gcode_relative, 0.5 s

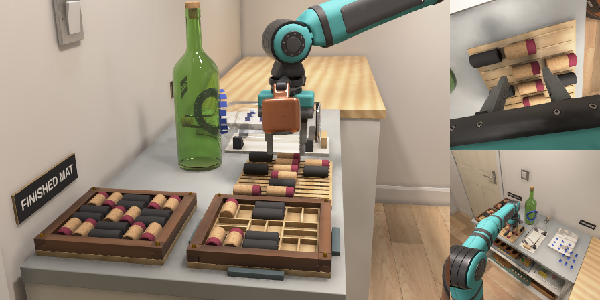R 640 389 55, 0 0 -100, -98 -19 0, 57. Camera 338 1398 405, 38 -87 -32, -92 -39 -3

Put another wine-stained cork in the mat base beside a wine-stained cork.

G91 G1 X0.0 Y0.2 Z-13.8
